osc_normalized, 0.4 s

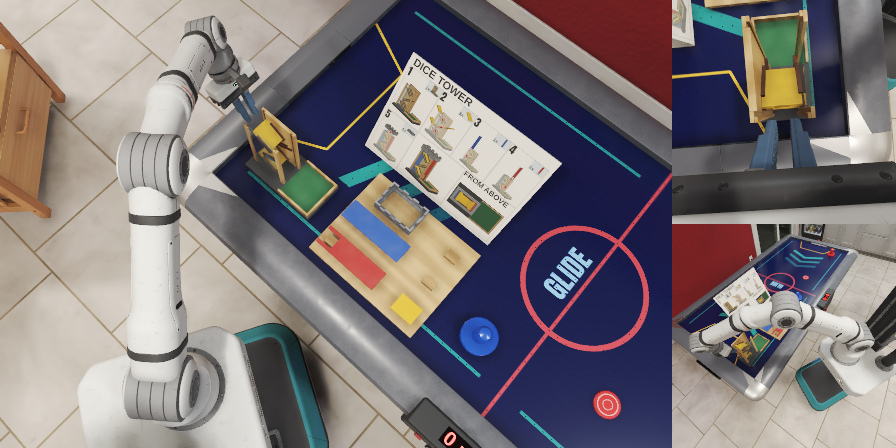R 617 -294 968, -33 -18 -93, -49 87 0, 13. Base. Camera -57 -289 2103, 29 -10 -95, -31 -95 0

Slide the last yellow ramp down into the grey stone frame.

[0.116, 0.077, 0.186, 0.007, 0.020, -0.106, 0.64, 0.000, 0.000, 0.000]
